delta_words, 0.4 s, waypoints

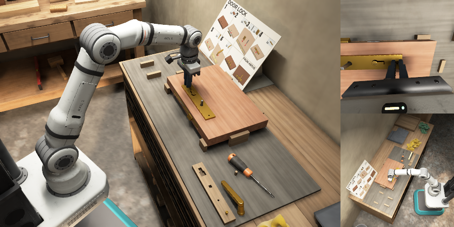R 74 784 980, 0 100 0, -44 0 90, 8. Camera 886, 0 70 71, 100 0 0

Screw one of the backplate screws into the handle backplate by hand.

R down 1 near 1 cw 29 close 8
